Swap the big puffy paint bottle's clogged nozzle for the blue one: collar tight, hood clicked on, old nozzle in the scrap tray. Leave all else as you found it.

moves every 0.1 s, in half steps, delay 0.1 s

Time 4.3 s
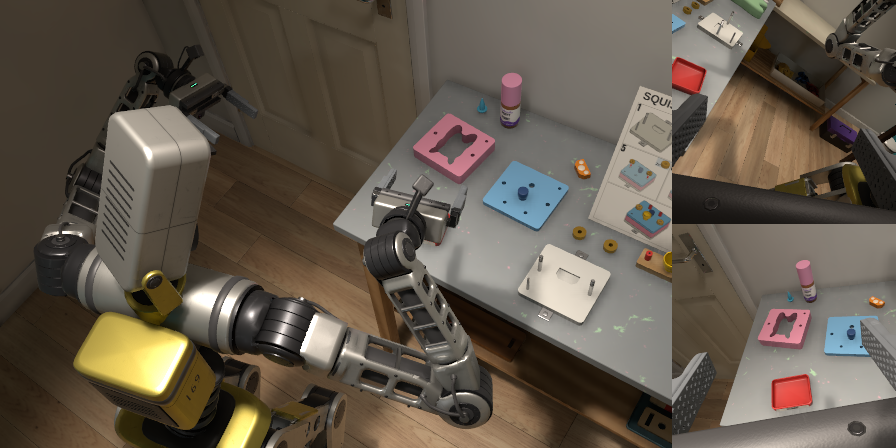C556 R500760439529541586593507465110e507798361 L409776495576526440451463421110e324802488

hold
B501500497
B503500489
B507500478
B511500466
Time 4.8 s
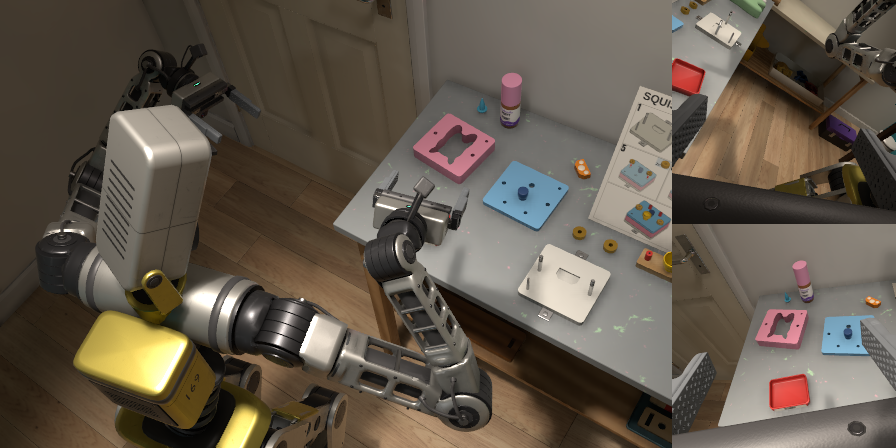C556 R501760438531541586593507463110e507798359 L412776496575526439449463422110e325802489

R502500500 L502500500 B514499456
R502500498 B517499447
L502500498 B519499439
B521499432
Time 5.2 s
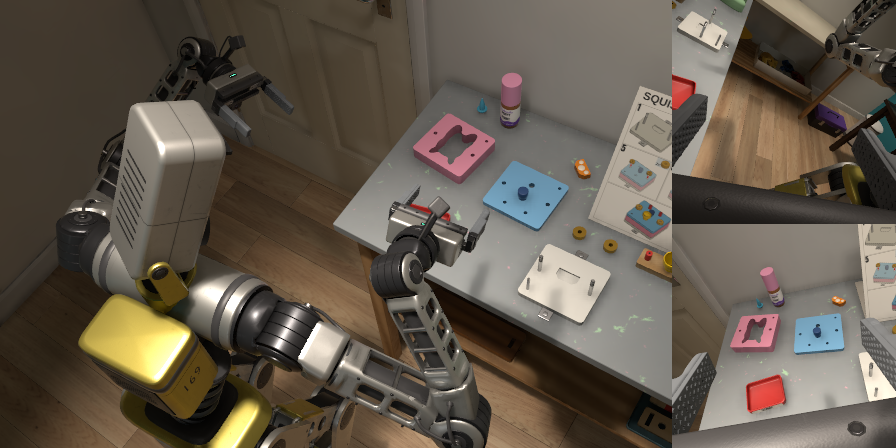C556 R511760424544541579586507449110e503798346 L432776496564526427437463432110e346802504

B523498426
L502500498 B525498422
R500502498 B525498420
B525498420
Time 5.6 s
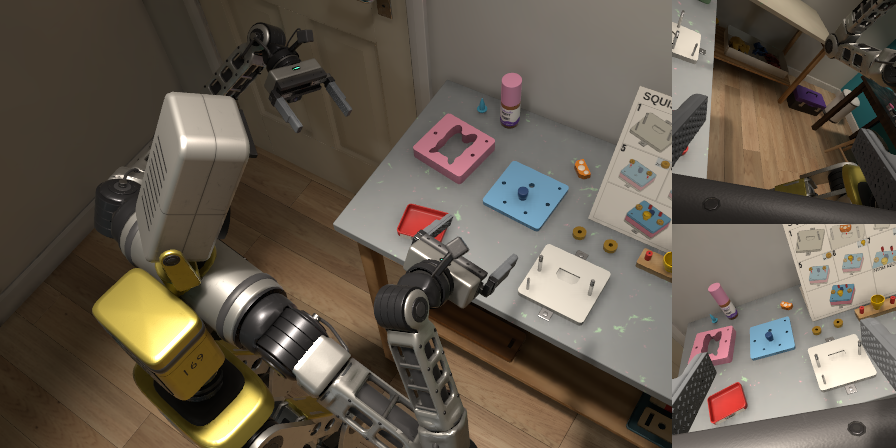C556 R519760406559541569574507433110e498798333 L457776492548526416425463445110e370802516

B525498421
B524499423
B522499428
B521499434
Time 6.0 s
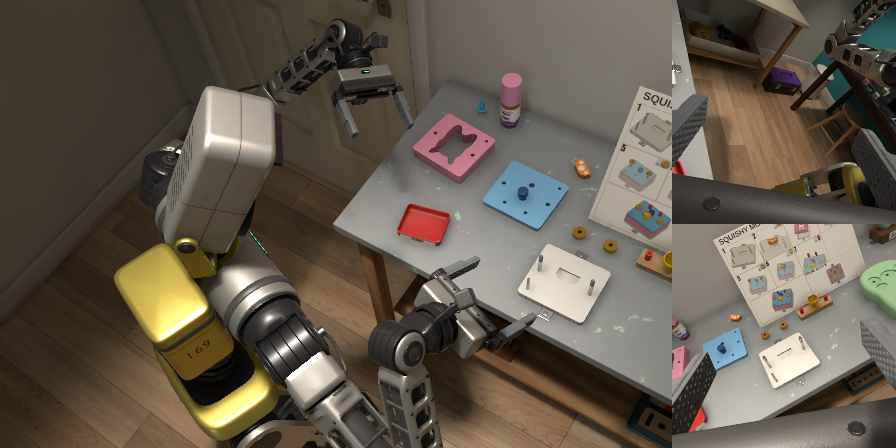C556 R525760381575541552554507416110e483799315 L486777481525526407413463467110e413802526

R500500500 B519499441
R502500502 L500500502 B516499449
B513499459
B509500469
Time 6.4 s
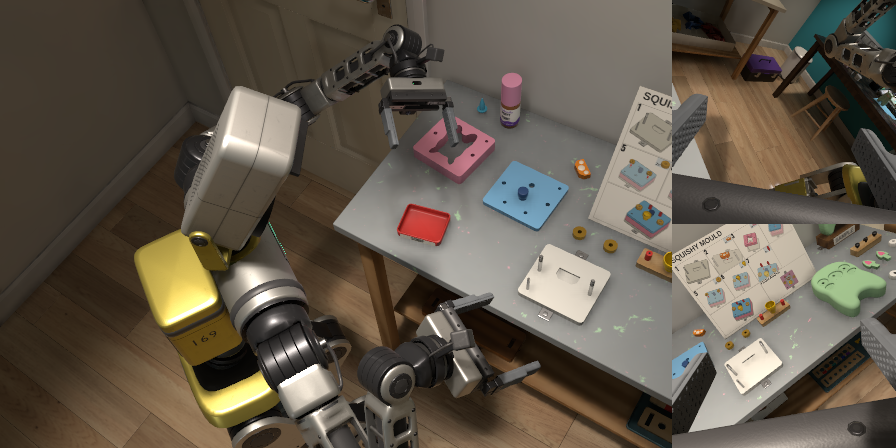C556 R525760367582541540542507409110e476799308 L501776471511526404409463479110e433802526

B506500480
R500498502 B503500491
L498500502
hold
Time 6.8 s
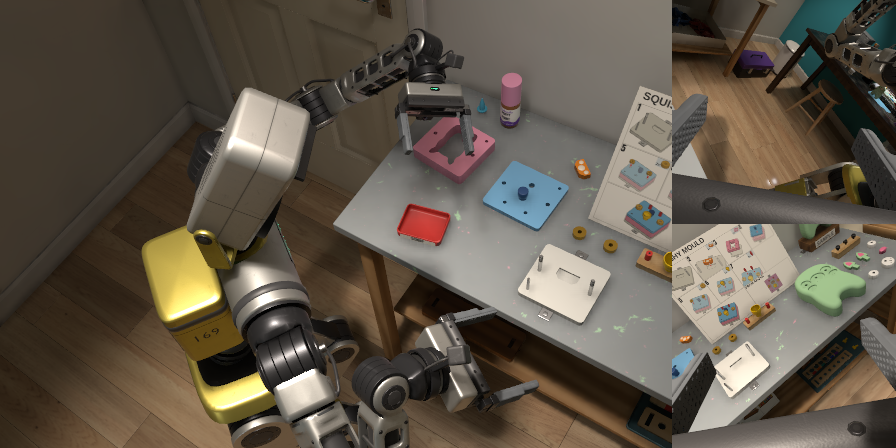C556 R525760362583541536537507407110e471798305 L506776467506527404408463484110e443802526

R500500502
hold
hold
hold
L521522532517480509496
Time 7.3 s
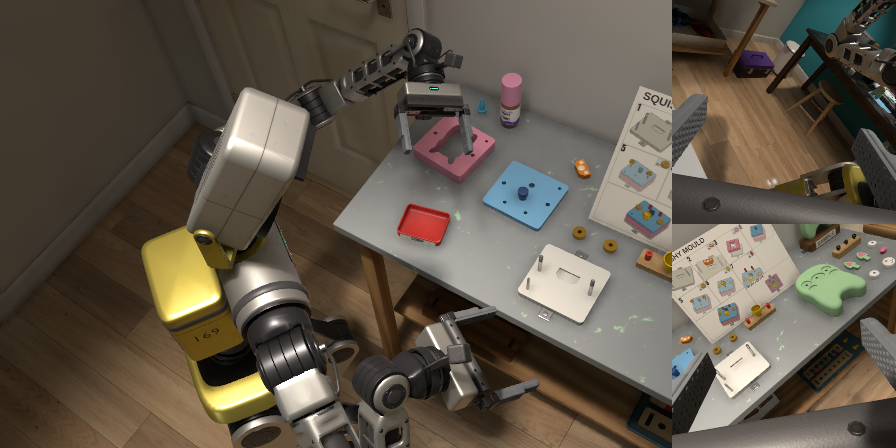C556 R525760363584541536537507407110e471798305 L505776467507526404408463484110e442802526

L541546566533458518493
L548554583537446521500
L547554581535444520489
L547552583533442518500
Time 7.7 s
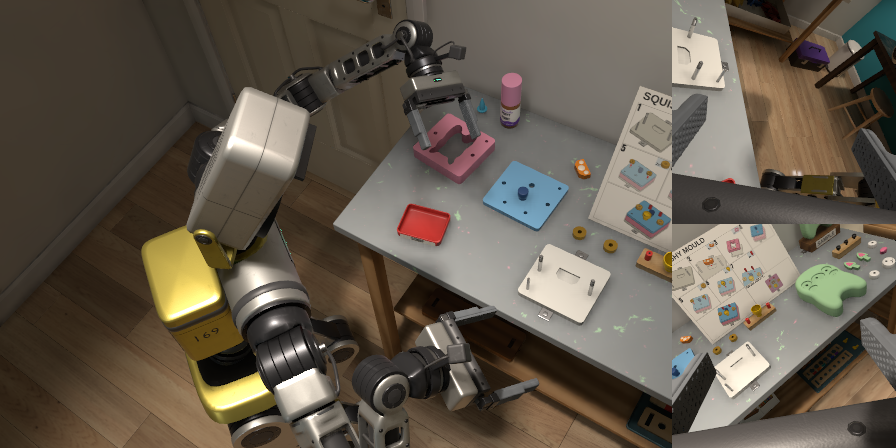C556 R525760363584541536537507407110e471798305 L514786481529548417424460450108e437798531

L548550585532440516497
L546550587530440513500
L546550587529438509497
L544548587527436507500
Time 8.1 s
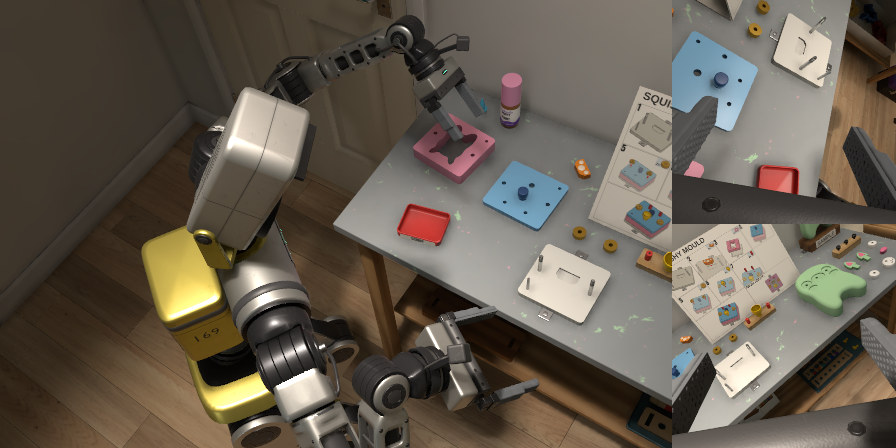C556 R525760363583541536537507407110e471798305 L523796499552568449458468415093e432793536

L544546587526436504496
L544544589524436500500
L542544588523436496497
L540544588524436492500
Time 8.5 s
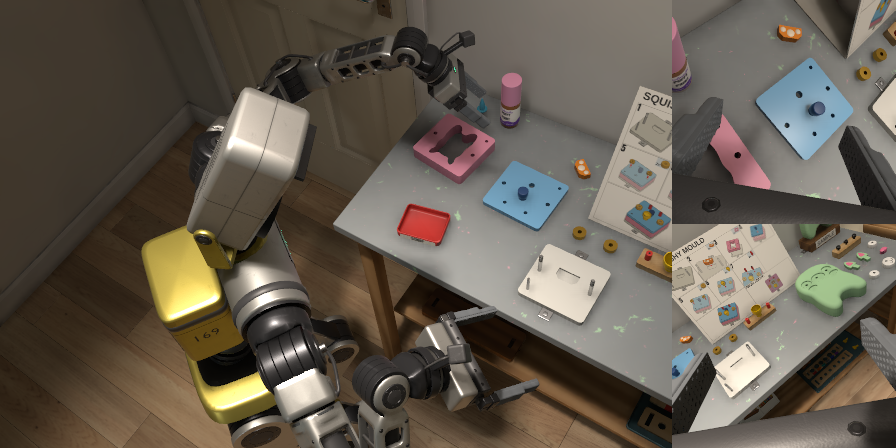C556 R525760363583541536537507407110e471798305 L533806518565575491503485401086e431791537

L540544588522434488496
L540542588523436484500
L535538581521442483500
L520524550514464488500
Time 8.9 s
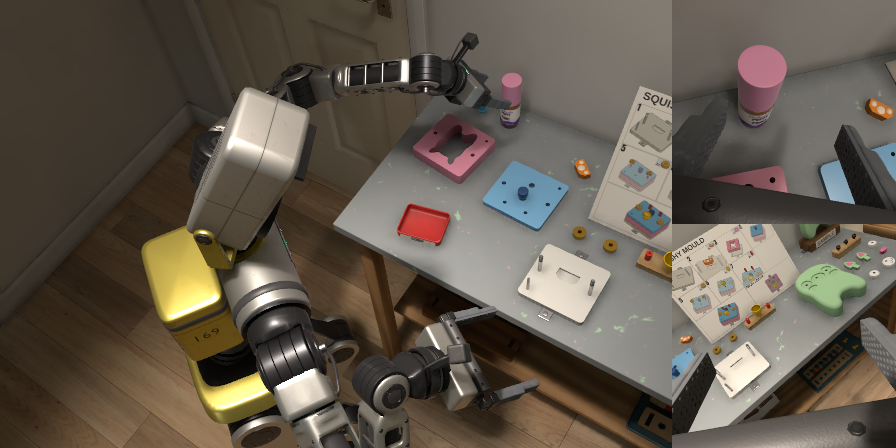C556 R525760363583541536537507407110e471798305 L541815537566567534547498412082e435795534

L507510515505486495500
hold
hold
hold
hold
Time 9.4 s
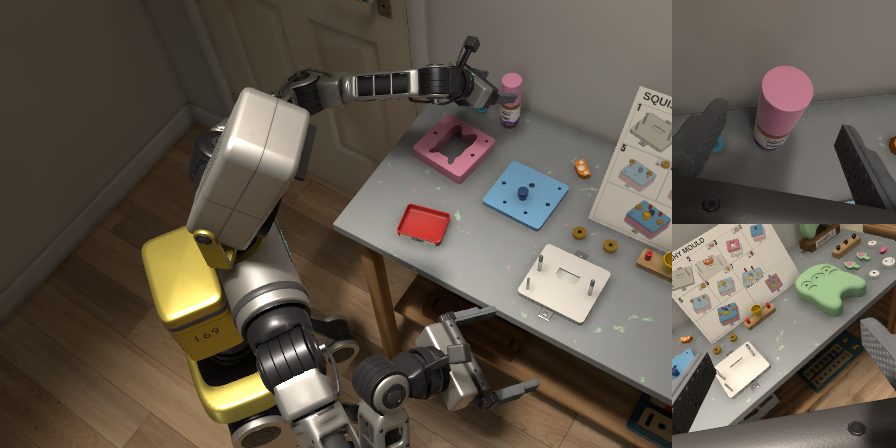C556 R525760363583541536537507407110e471798305 L543817541564563544557500418082e438797531

L520520516500500500489
L542538530500500500480
L549544533
L544538528
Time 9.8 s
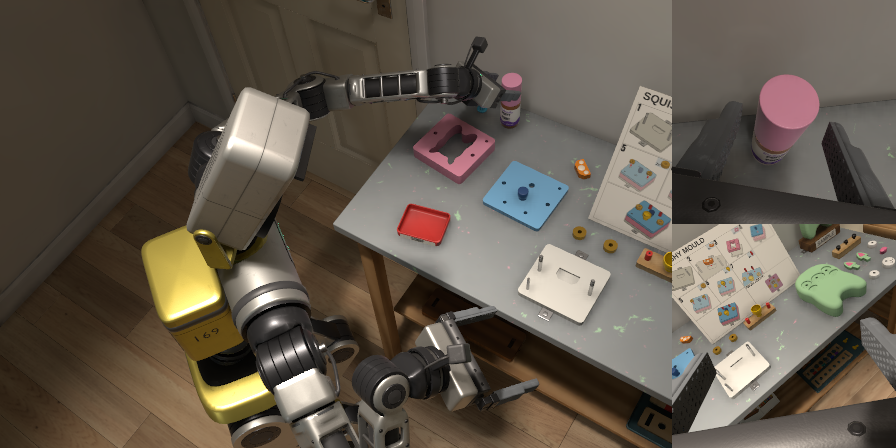C556 R525760363583541536537507407110e471798305 L548822545564563544557500418062e441798529

L533530522
L522520514
L511510508
hold
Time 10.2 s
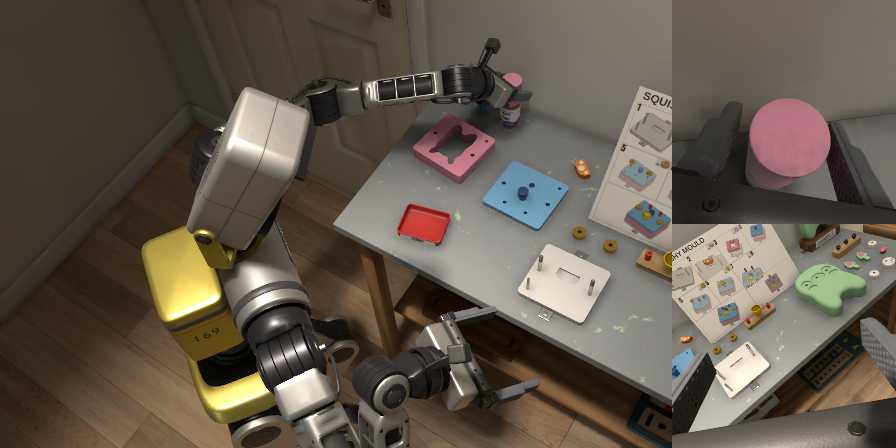C556 R525760363583541536537507407110e471798305 L554828549564563544557500418062e447798525

hold
L500500500500500500470
hold
hold
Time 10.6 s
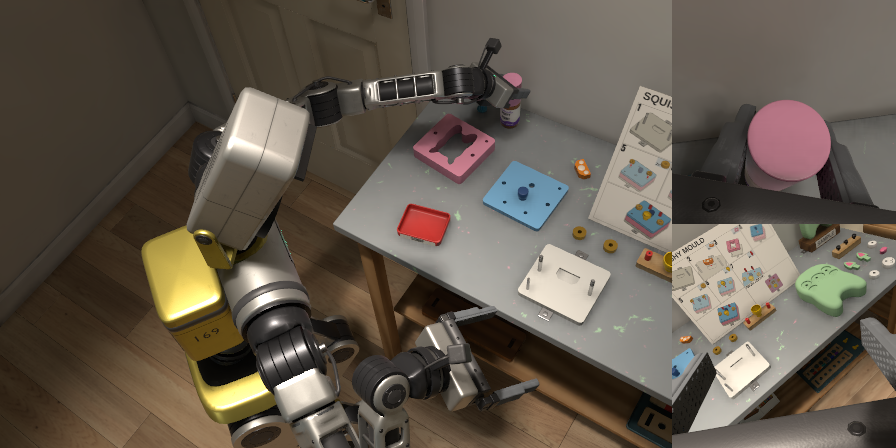C556 R525760363583541536537507407110e471798305 L554828549564563544557500418043e447798524

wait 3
R523518532502490498500 L500468500
R548538565502480498500 L500436498
R555548579503476496500 L496426485500504500500
R551546580503476494500 L489444468500510500500
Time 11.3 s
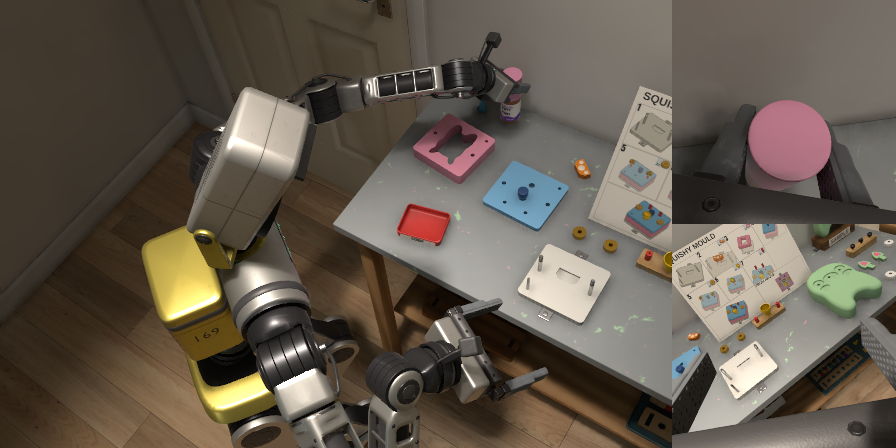C556 R530764370581541542543507410110e471799305 L554822549564563544557500418043e447795525

R543548582505476495500 L479466444500520500500
R530548584505476497500 L473484422500528500500
R518548586505476495500 L466498405500534500500
R509550587505476495494 L463502398500536500500
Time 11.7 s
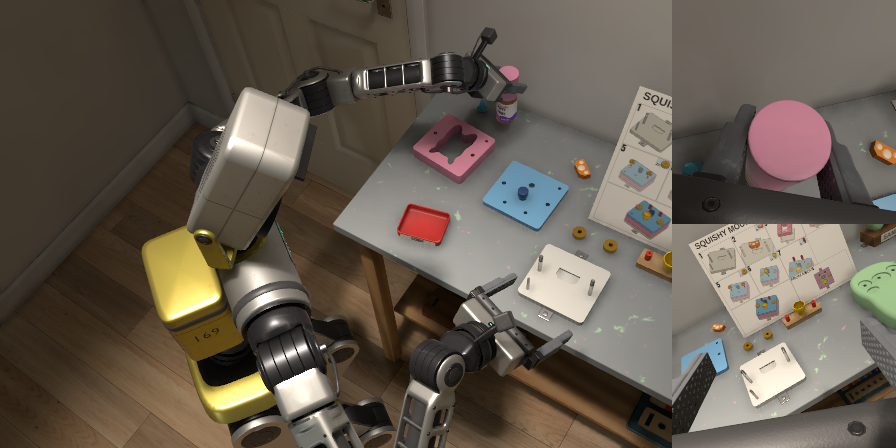C556 R539774387573537557558508419110e472798305 L550813538569563535545500411043e443795529

R501550587505476495500 L461506396500536500500
R495550588505478495492 L463506396500538500500
R490552592505476495500 L463506396500538500500
R486552593505476493497 L462506394500536502500
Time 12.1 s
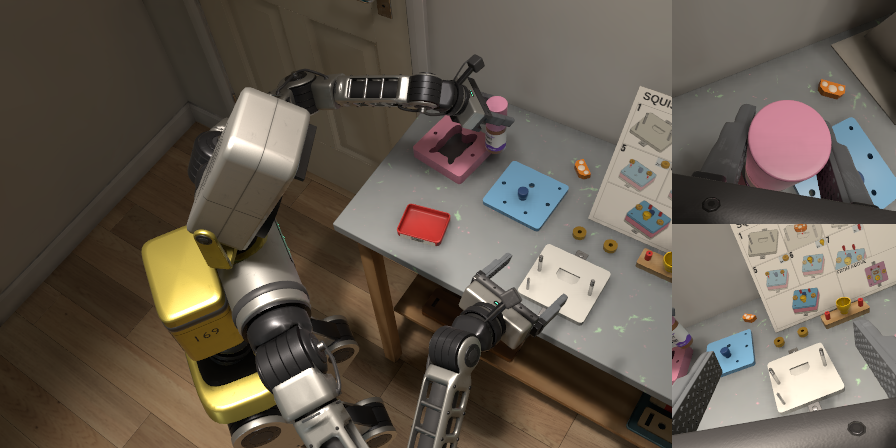C556 R540785405564533569571508430101e478800309 L543814516576563516520500402043e435798533

R484552593505476493500 L460504394500536502500
R480552592507476495496 L461504398500534500500
R480552592507478495500e514550557 L468504417498524500500
R478552594505478493497 L476502437498512500500
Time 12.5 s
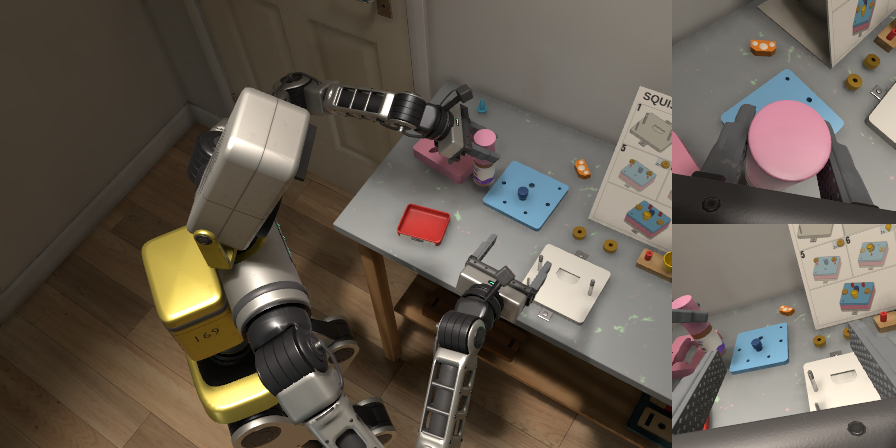C556 R537796425552528581583508444094e482813321 L534815494578563496495501400043e433800533

R476550593505476493500 L486500465
R476552591507476493496 L494498487500502500500
R476552589507478493500
R476552589507478493497
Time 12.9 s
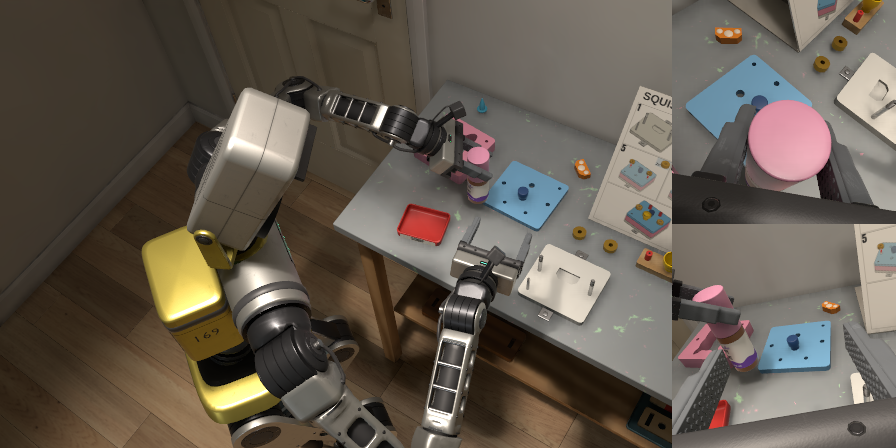C556 R532807445539521590591506459087e485822333 L531815486577563492489500401043e433801532

R476552591507478493500e521510552
R476552591507478493496e530498552
R476552589507478493500e540484552
R477550583507480493500e550468549
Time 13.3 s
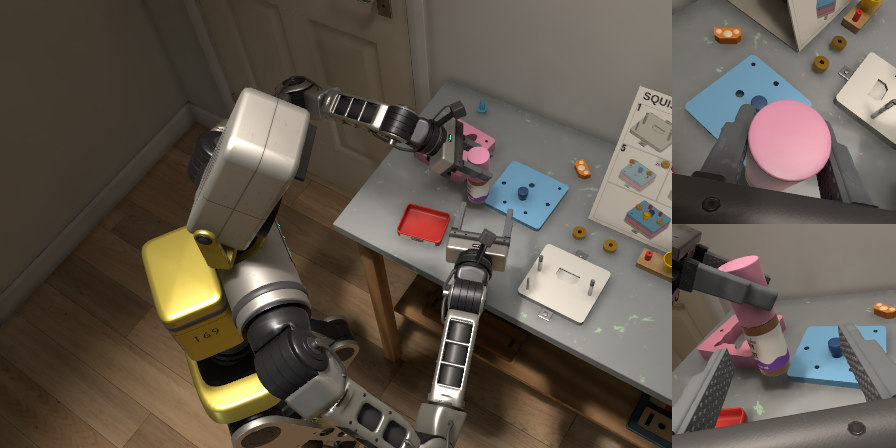C556 R526819464525515596597503475080e489824345 L531815486577563491489500401043e433801532

R487532551505488495500e539472531
R499512516e516486511 L500500500
Re504496501
hold
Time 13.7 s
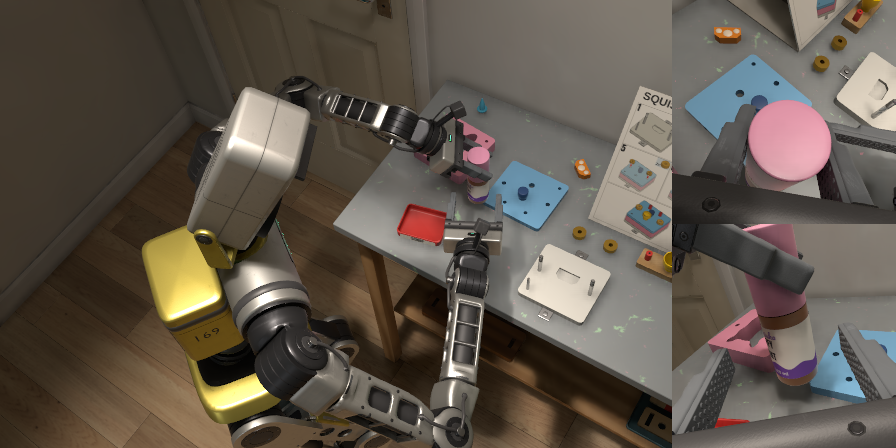C556 R523826475516510598599500484080e496820352 L531815486577563491489500401043e433801532

R500500500
hold
R499500504500500500490
R505504531
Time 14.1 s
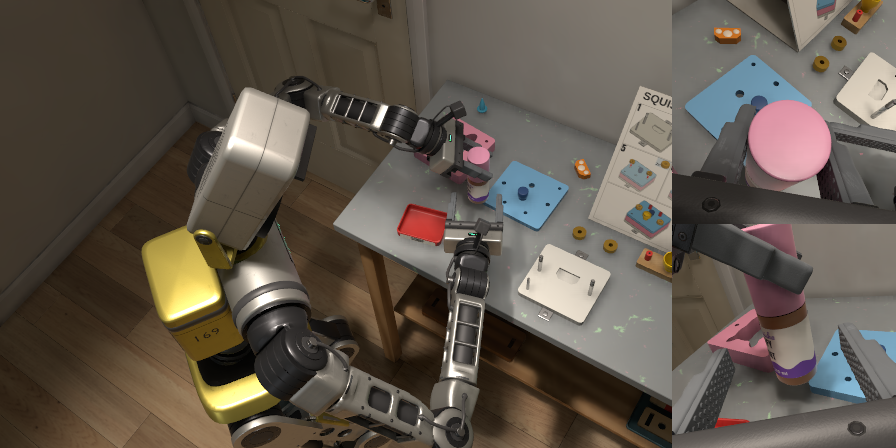C556 R524825475516511598599500484080e496820352 L531815486577563491489500401043e433801532

R512508559500500500492
R513508567
R512506561
R510504546
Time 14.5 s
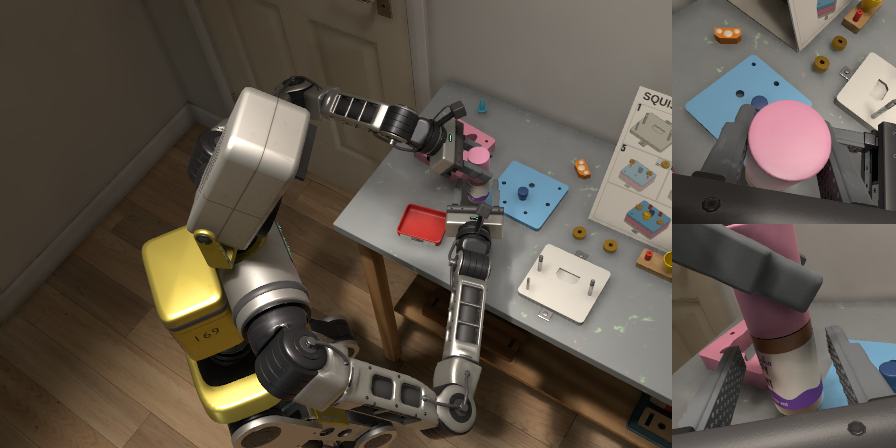C556 R526827488516510598599500484062e499819365 L531815486577563491489500401043e433801532

R506504534
R505504517
hold
hold
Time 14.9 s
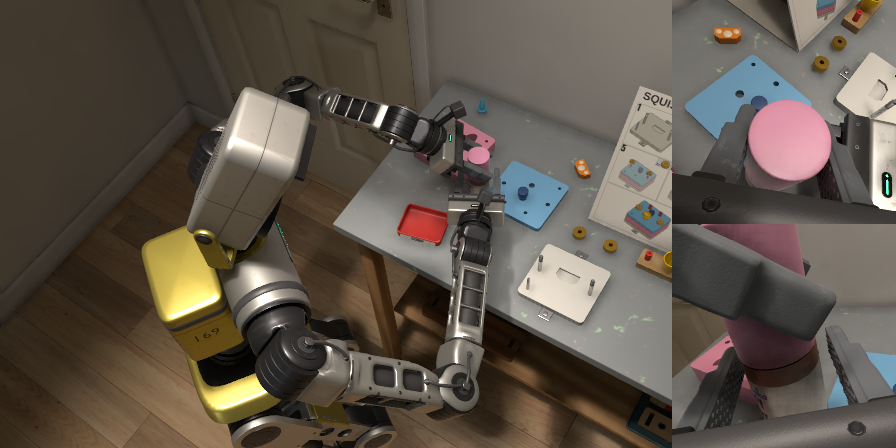C556 R527828493516510598599500484062e500817369 L531815486577563491489500401043e433801532

R498500498500500500470
hold
R500500500
hold
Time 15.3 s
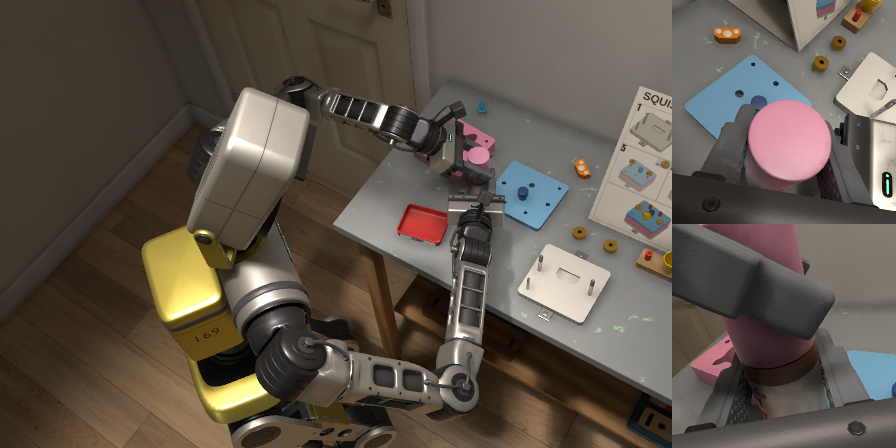C556 R527828493516510598599500484044e500817369 L531815486577563491489500401043e433801532

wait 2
L500484500
L500464500
L500440500500498500500
L501426504500496500500
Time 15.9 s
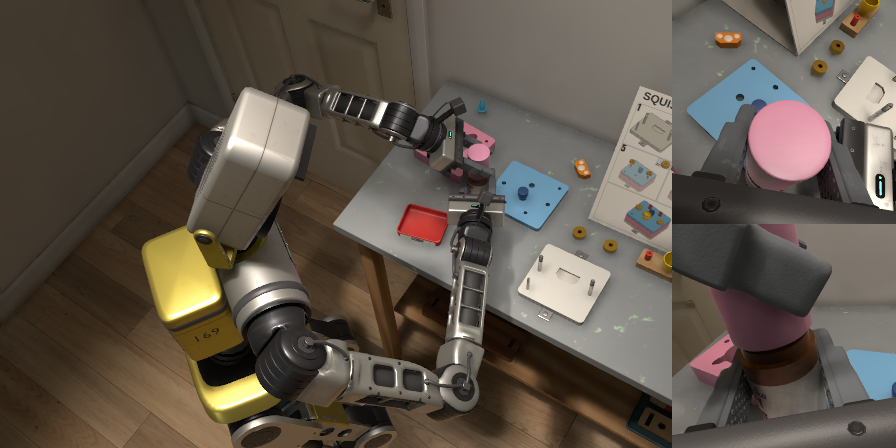C556 R527828493516511598599500484043e500817369 L531812486577563491489500401043e434799532

L513430520500494502500
L526448537500494502500
L541482558500494500500
L551512572500494498500
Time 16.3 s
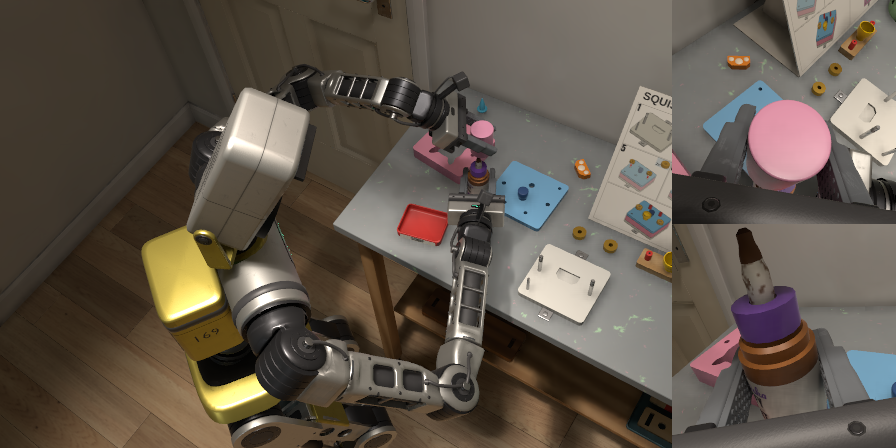C556 R527828493516510598599500484043e500817369 L534798490577563494493500400043e439793532

L550544574500494498500
L545566567500494500500
L542578562502494500500
L542582560502494500500
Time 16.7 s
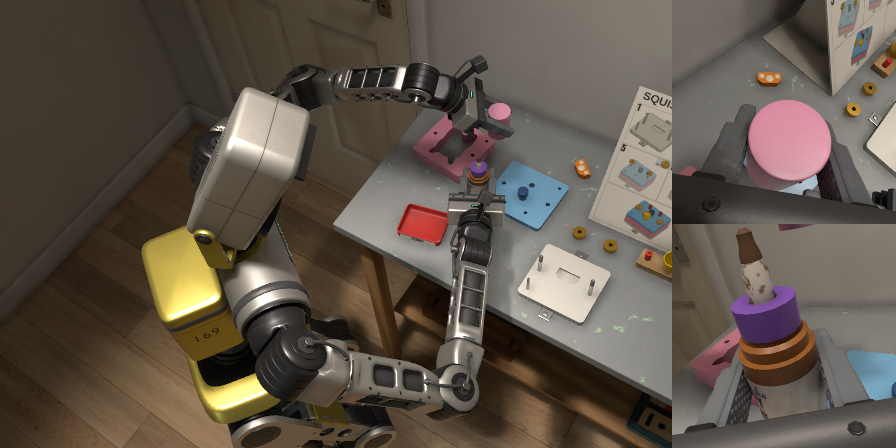C556 R527828493516510598599500484043e500817369 L544805505577563497497499400043e439795532

L542584560500494498500
L540584560500494498500
L538584559500492500500
L537584553500494500500
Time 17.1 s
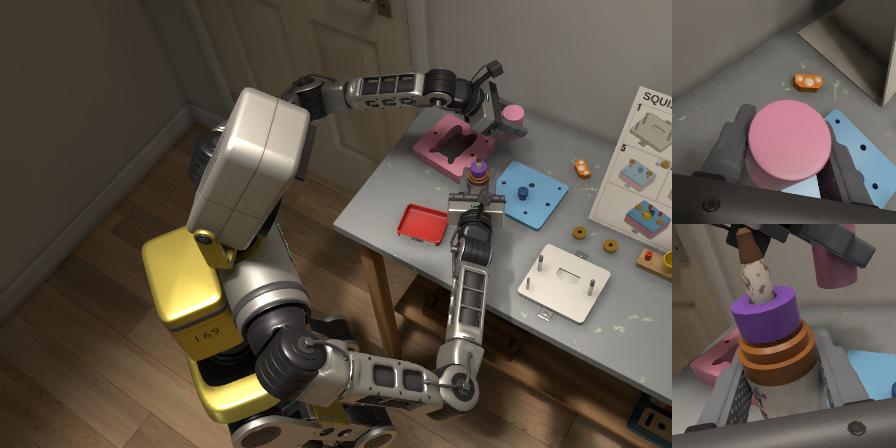C556 R527828493516510598599500484043e500817369 L554825519578563501502500400043e441801527

L528584539500494498500
L516584525502494498500
L506572511502496500500
L502552502
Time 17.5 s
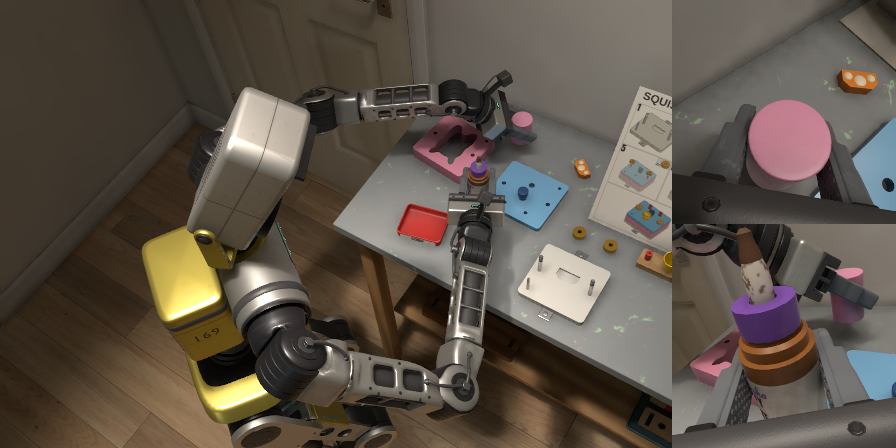C556 R527828493516510598599500484043e500817369 L559842527578563504506500400043e445805522

L498530498
L500514498500500500523
L500504500
hold
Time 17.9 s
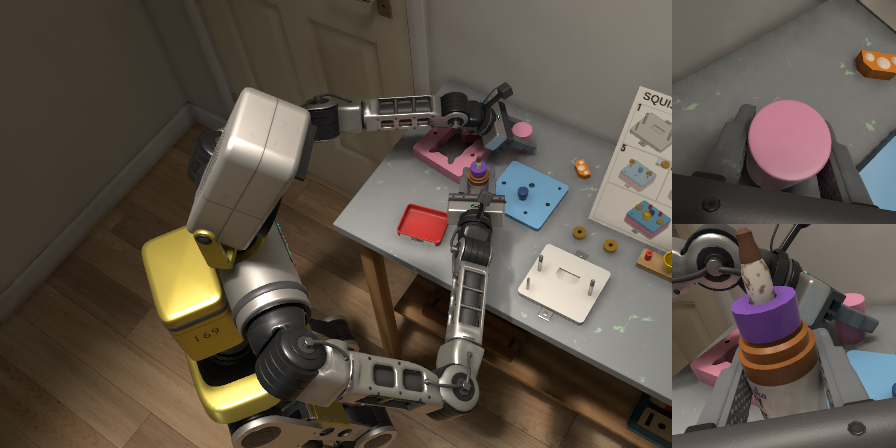C556 R527828493516510598599500484043e500817369 L559848527578563505506500400045e445807521

hold
hold
hold
L482468499
L466438496502502500500
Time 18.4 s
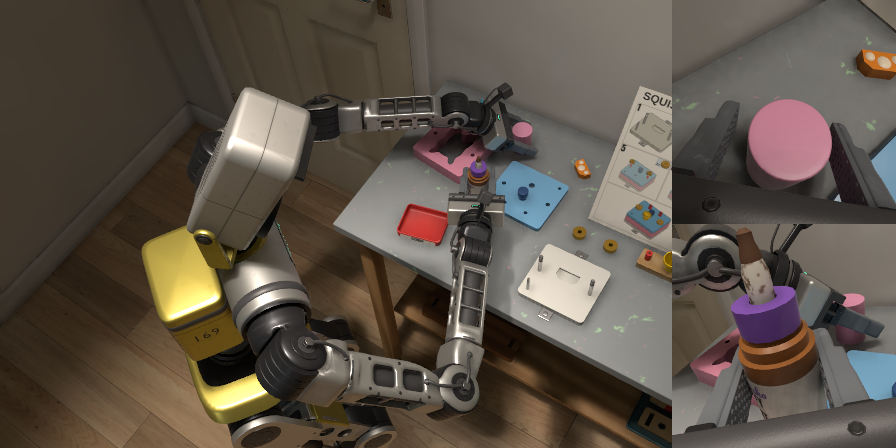C556 R527828493516510598599500484043e500817369 L559847527577563505506500400066e445807521

L459428491509508508500e468468543
L459436481518516515500
L458444472526526523500
L457450466531534530500
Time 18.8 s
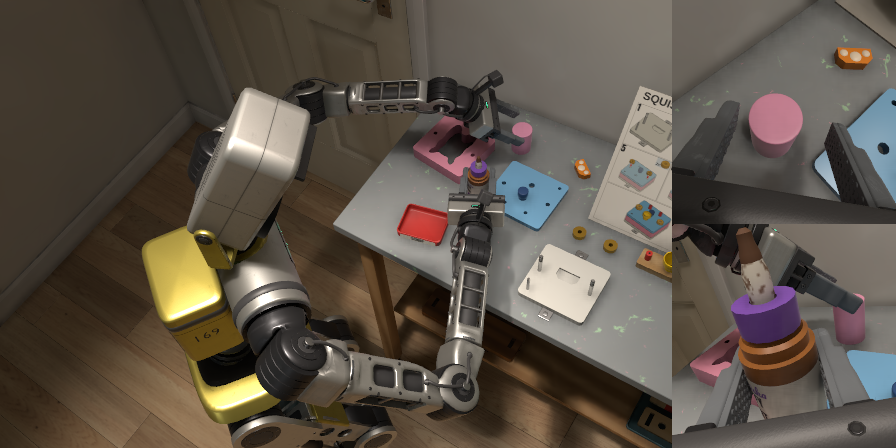C556 R527828493516510598599500484043e500818369 L549832523572570505495512401066e438799530

L458452462533542534500
L457454458533546534500
L457458456531550534500
L457458454528552535500
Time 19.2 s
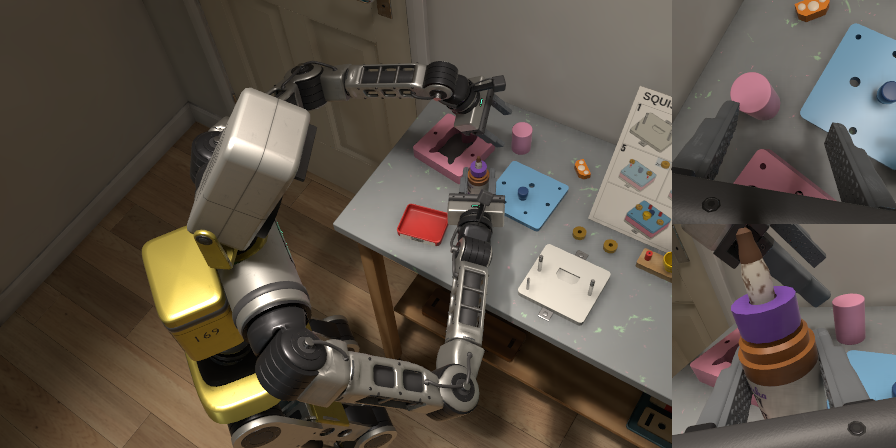C556 R527828493516510598599500484043e500818369 L540822515554584503459529413066e442789532

L462458451524552535500
L464460447522554534496
L467464446520556536500
L469466444518556536496
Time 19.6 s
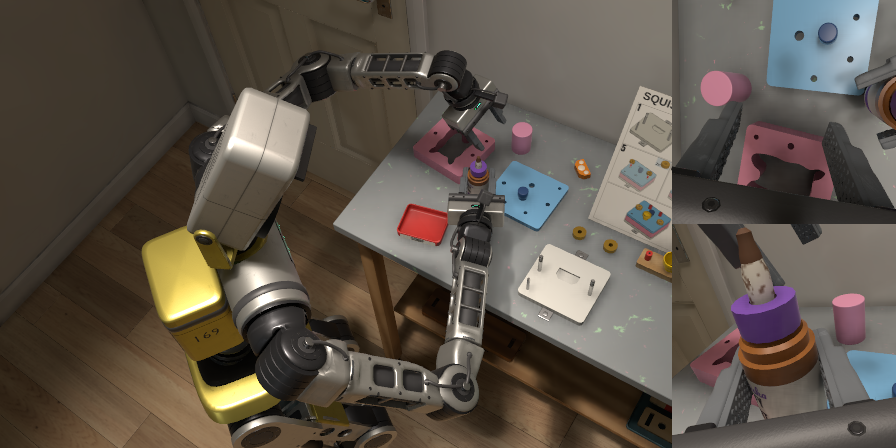C556 R527828493516510598599500484043e500818369 L533815506535594501427528438062e447782530

L472466438515556533500
L474468437511556532497
L477468435506556534500
L480472440503552531500e539458452
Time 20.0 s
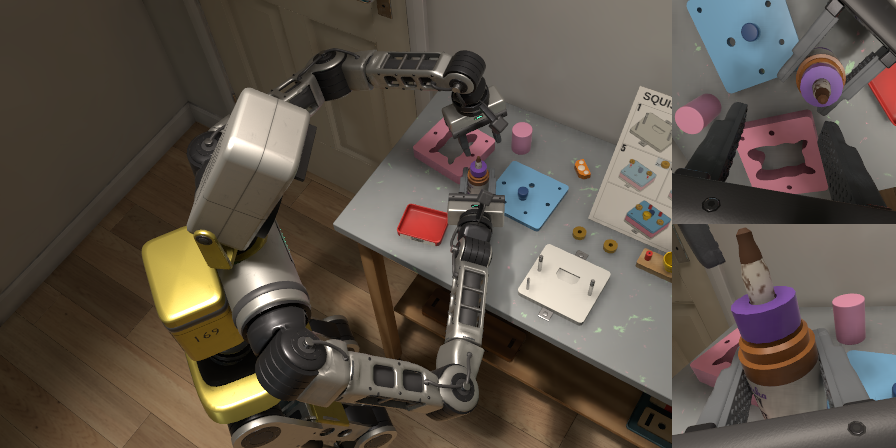C556 R527828493516510598599500484043e500818369 L528808493512599501404511476055e456774522

L486482463501534518500e523464472
L494492489e508484491
hold
hold
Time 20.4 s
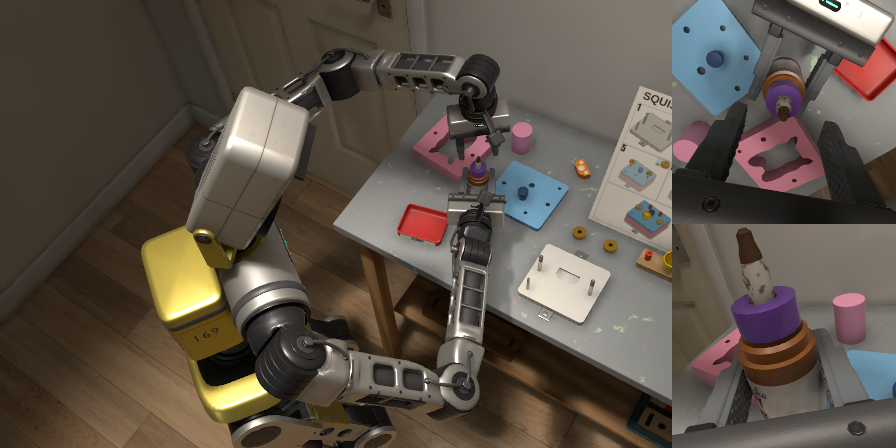C556 R527828493516510598599500484043e500817369 L525805486500600500400500496055e462768516

L502536500500500500493
L500568500
L500568500
L500544500
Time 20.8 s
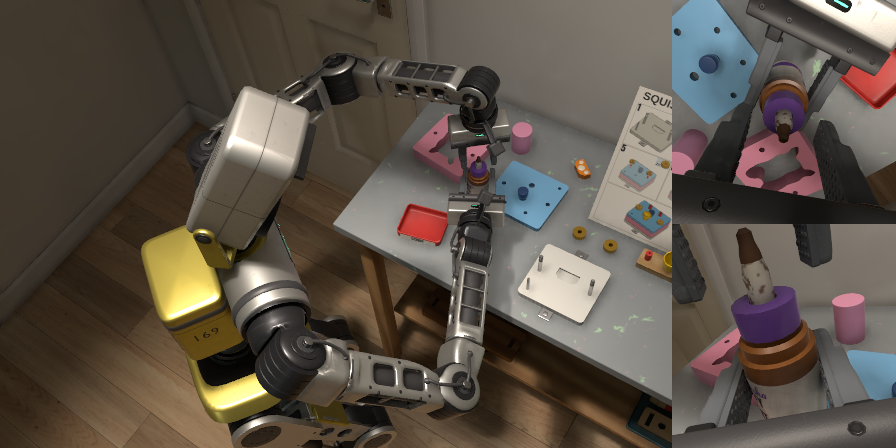C556 R527828493516511598599500484043e501816369 L525815487500600500400500496048e461773516

L500522500
hold
hold
L500498500500498500473
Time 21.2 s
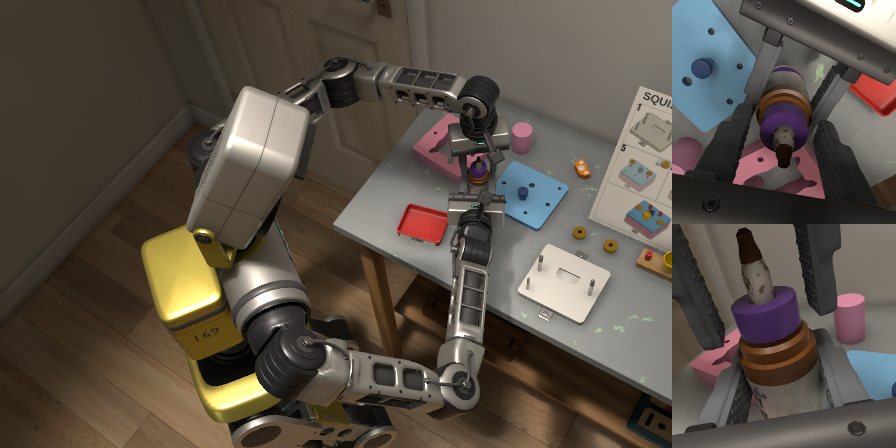C556 R527828493516510598599500484043e501816369 L525818487500600500400500496048e461775517

hold
hold
hold
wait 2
L500500500498454500500
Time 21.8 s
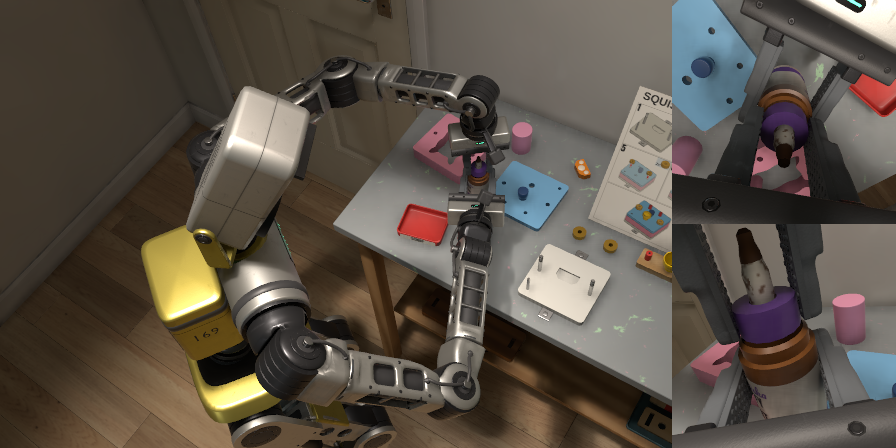C556 R527828493516510598599500484043e501816369 L525818487500600500400500495032e461775517

L500500500498408500500
L500500500500390500500
L500500500500388500500
L500500500500388500500
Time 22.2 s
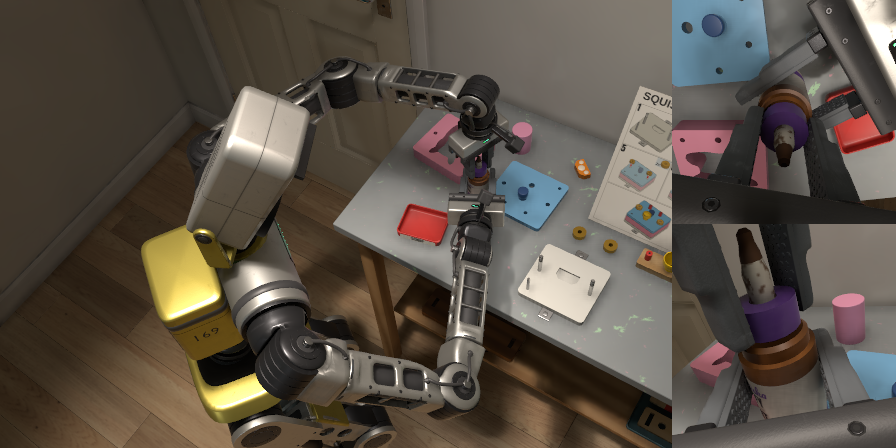C556 R527828493516510598599500484043e501816369 L525818487500600500422500437032e461775517

L500500500500388500500
L500498500500388500500
L500498500500388500500
L500500500500388500500
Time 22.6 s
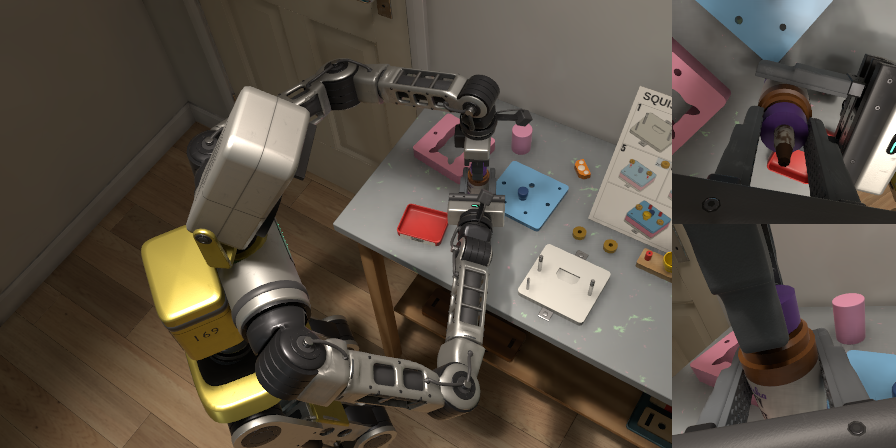C556 R527828493516511598599500484043e501816369 L525818487500600500493500400032e461776516

L500500500500386500500
L500500500500386500500
L500498500500388500500
L500498500500388500500
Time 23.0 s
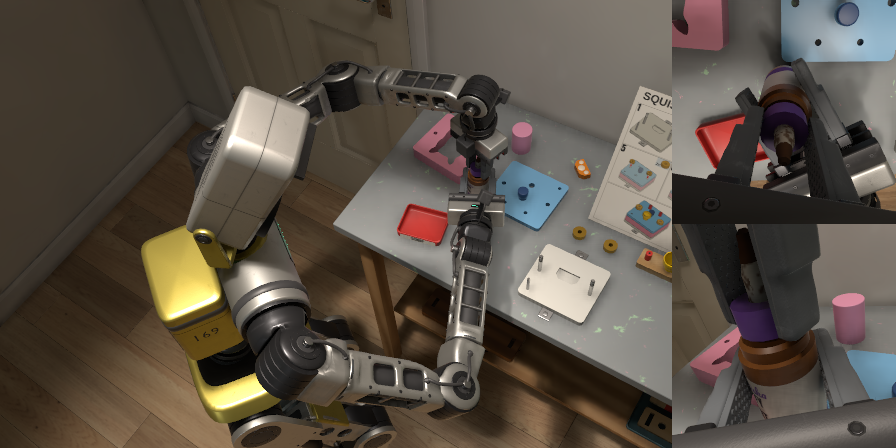C556 R527828493516511598599500484043e501816369 L525818486500600500576500435032e461778516

L500500500500388500500e500494502
L500500500500388500500
L500498500500386500500
L500498500500386500500
